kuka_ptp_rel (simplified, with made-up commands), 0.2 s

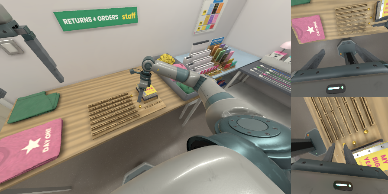R joints 56 46 -54 111 -97 94 1, 548 -210 931, -5 28 -96, 83 -53 -20, 37. L joints 122 37 -85 112 -56 102 -100, 462 155 1279, 0 0 -100, 0 -100 0, 128. Torso joints 740. Base. Camera 125 -37 1463, 59 -31 -75, -46 -89 0

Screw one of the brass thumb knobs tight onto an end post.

R: PTP_REL {A1 1.30, A2 -1.99, A3 -3.72, A4 0.05, A5 -4.87, A6 2.49, A7 -3.68}
